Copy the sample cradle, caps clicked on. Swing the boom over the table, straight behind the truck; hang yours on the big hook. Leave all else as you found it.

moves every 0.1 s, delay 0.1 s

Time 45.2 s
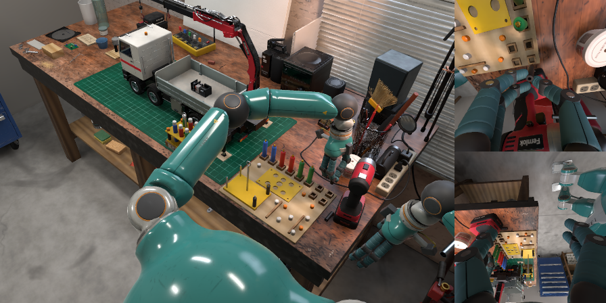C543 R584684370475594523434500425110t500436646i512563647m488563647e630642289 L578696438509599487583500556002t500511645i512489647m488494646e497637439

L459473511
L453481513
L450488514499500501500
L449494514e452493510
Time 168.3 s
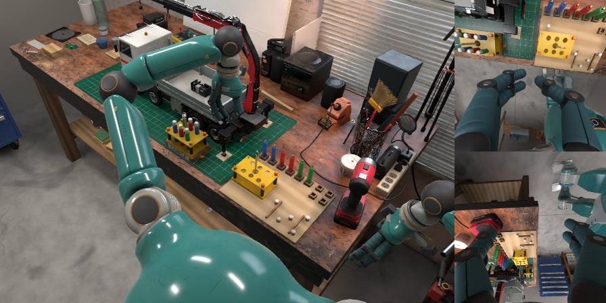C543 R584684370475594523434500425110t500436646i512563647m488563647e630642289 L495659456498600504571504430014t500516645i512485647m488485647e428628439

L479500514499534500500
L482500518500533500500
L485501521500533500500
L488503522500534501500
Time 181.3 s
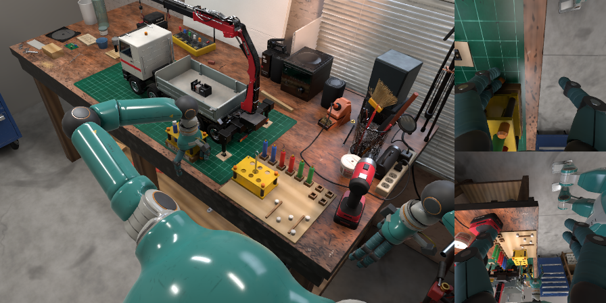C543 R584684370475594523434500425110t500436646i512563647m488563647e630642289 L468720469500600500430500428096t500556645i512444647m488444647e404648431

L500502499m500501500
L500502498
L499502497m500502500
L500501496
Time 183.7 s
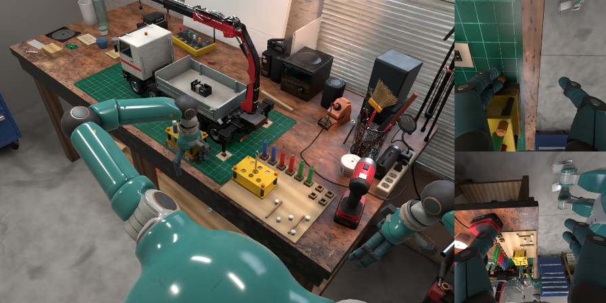C543 R584684370475594523434500425110t500436646i512563647m488563647e630642289 L468719468500600500430500428095t500557645i512444647m488445647e404647431

Lm500499500
hold
hold
L500502501
L499504501
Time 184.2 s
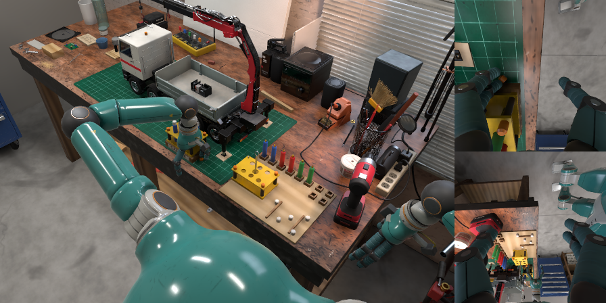C543 R584684370475594523434500425110t500436646i512563647m488563647e630642289 L468719468500600500430500428095t500557645i512444647m488444647e404648431

L499504501
L500502500
L500502499
hold
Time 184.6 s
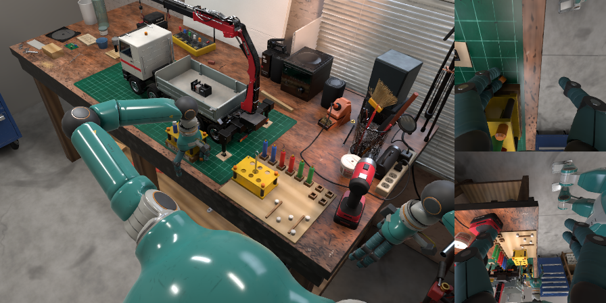C543 R584684370475594523434500425110t500436646i512563647m488563647e630642289 L467720468500600500430500428095t500557645i512444647m488444647e404648431

L500501498
L500500497
L500500497
L500500497
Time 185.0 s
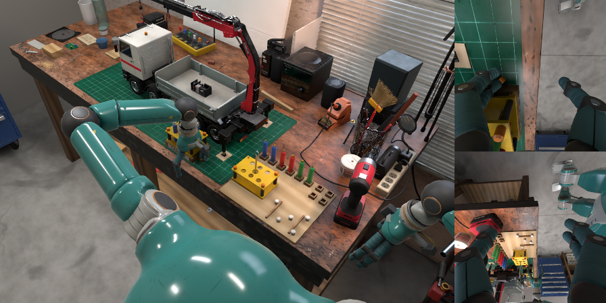C543 R584684370475594523434500425110t500436646i512563647m488563647e630642289 L467720467500600500430500428096t500557645i512444647m488443646e404647431

L500500497
L500500496
L500501496
L500501497
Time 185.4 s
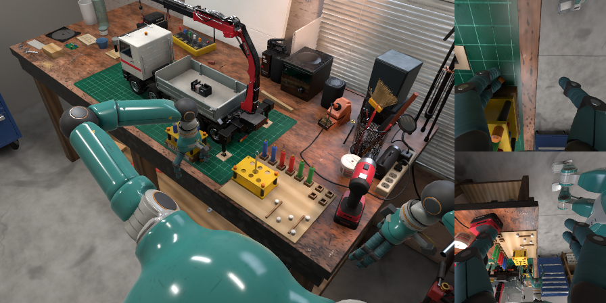C543 R584684370475594523434500425110t500436646i512563647m488563647e630642289 L468720466500600501430501428096t500557645i512444647m488442646e404647430

L500501497m500503501
L500501496
L499501496
L499501497m500504500
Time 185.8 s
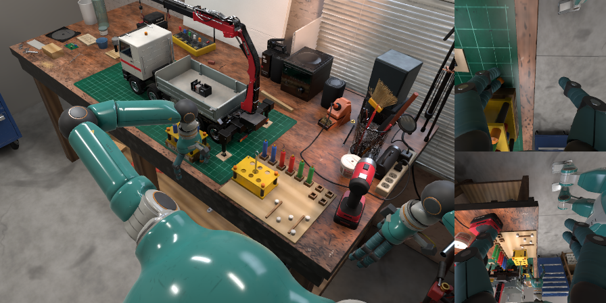C543 R584684370475594523434500425110t500436646i512563647m488563647e630642289 L468720464500600501430501428096t500557645i512444647m488442647e403646429

L500502497
L500502496
L499502496m500504501
L499502497m500504501
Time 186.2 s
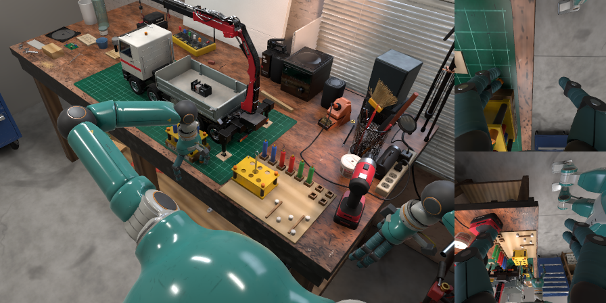C543 R584684370475594523434500425110t500436646i512563647m488563647e630642289 L468720463500600501430501428096t500557645i512444647m488443646e403645429

L500503497
L500503496
L500503496
L499504497
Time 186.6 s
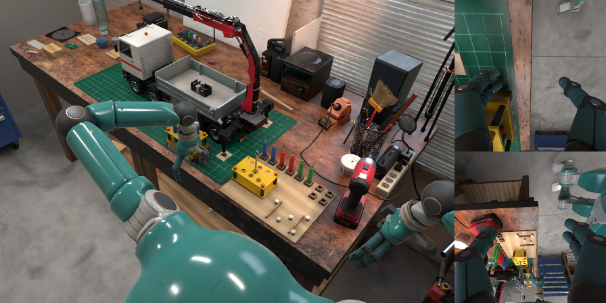C543 R584684370475594523434501425110t500436646i512563647m488563647e630642289 L468720462501600501430501428095t500557645i512444647m488446646e402645428

L499504497m500501501
L499504497
L500504497m500500501
L500504498m500498501
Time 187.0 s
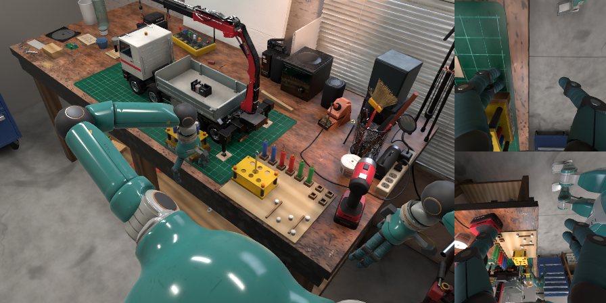C543 R584684370475594523434500425110t500436646i512563647m488563647e630642289 L468721460500600501430501429094t500557645i512444647m488447647e402645428

L500501498m500497500
L500498498
L500495499
L501495501
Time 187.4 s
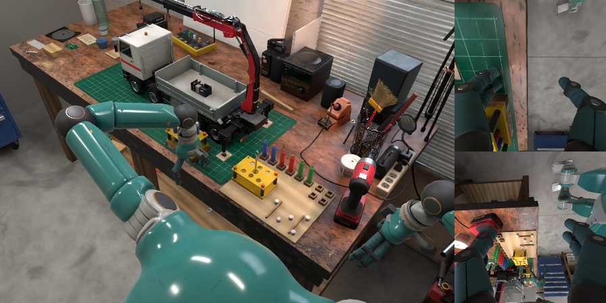C543 R584684370475594523434500425110t500436646i512563647m488563647e630642289 L468720459500600500430500428095t500557645i512444647m488445647e402645428

L505496504
L509497507
L510498508
L508499506
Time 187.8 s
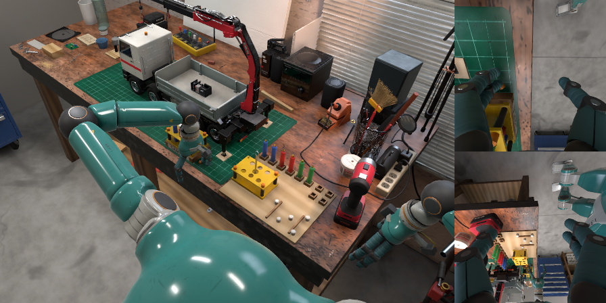C543 R584684370475594523434500425110t500436646i512563647m488563647e630642289 L470719462500600500430500428095t500557645i512444647m488445647e404647431

L505499503
hold
hold
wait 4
Le498505500
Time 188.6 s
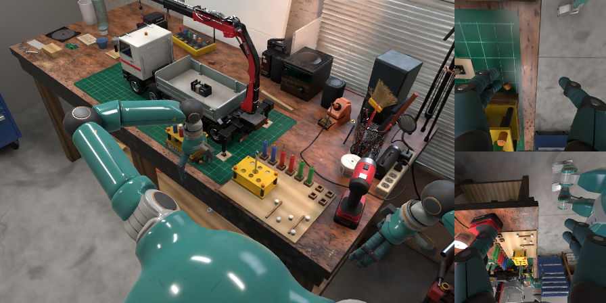C543 R584684370475594523434500425110t500436646i512563647m488563647e630642289 L472719463500600500430500428095t500557645i512444647m488445647e405648432

hold
Le499507501
Le498509501
Le498510501
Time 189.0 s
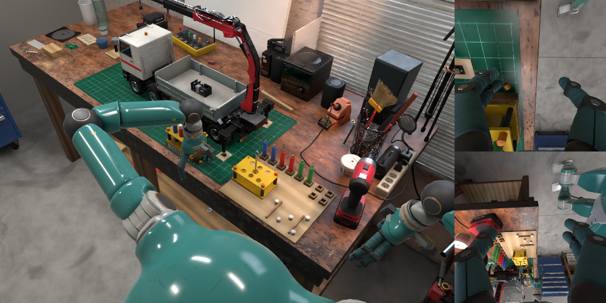C543 R584684370475594523434501425110t500436646i512563647m488563647e630642289 L472719463500600500430500428095t500557645i512444647m488445647e404651432

Le498511501
Le499513502
Le498517502
Le497522502
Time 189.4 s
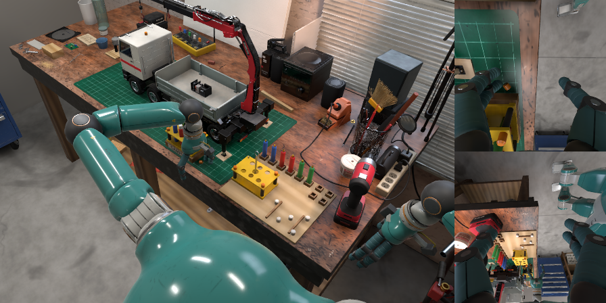C543 R584684370475594523434501425110t500436646i512563647m488563647e630642289 L472719463500600500430500428095t500557645i512444647m488445647e404657433

L498501500500501500500e497521501
L493500501500504500500e495510497
L488501502500507500500e493497493
L486501502500508500500
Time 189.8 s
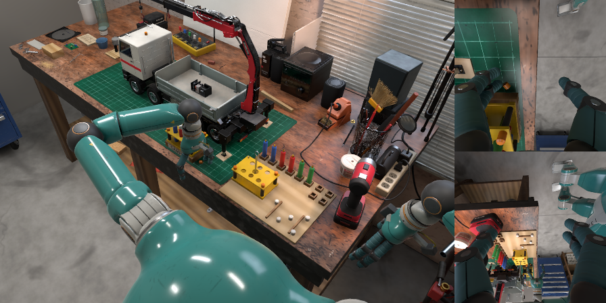C543 R584684370475594523434500425110t500436646i512563647m488563647e630642289 L470719463500600500428500431095t500557645i512444647m488445647e401661432

L487499502500509500500
L488499502500509500500
L488500502500508500500e494502494
L487501502500505500500
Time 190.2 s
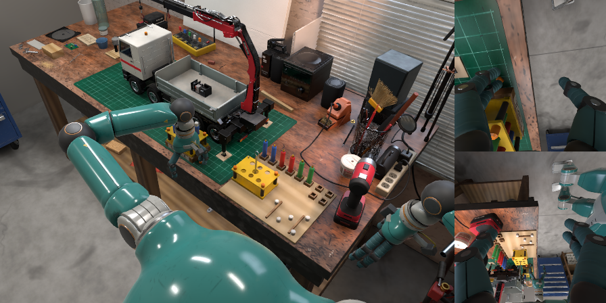C543 R584684370475594523434501425110t500436646i512563647m488563647e630642289 L464719464500600500419500441095t500557645i512444647m488445647e398660428

L489502502
L493507501
L497509500
L499508500
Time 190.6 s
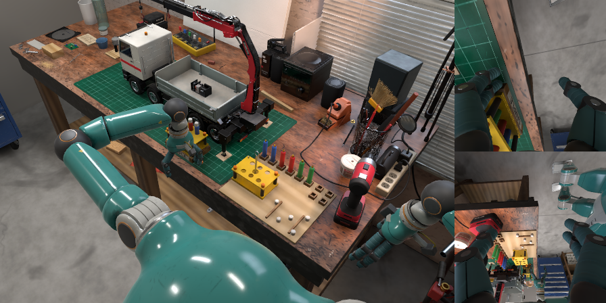C543 R584684370475594523434500425110t500436646i512563647m488563647e630642289 L460721464500600500417500444095t500557645i512444647m488445647e396664427

L500505500
hold
hold
hold
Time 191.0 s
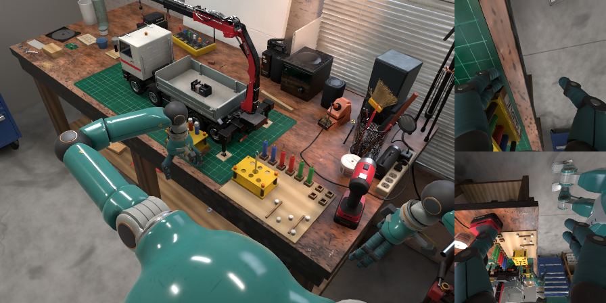C543 R584684370475594523434500425110t500436646i512563647m488563647e630642289 L460722464500600500417500444095t500557645i512444647m488445647e396664427

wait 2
L502500501
L504499502
L504499503
L504500503
L504500502
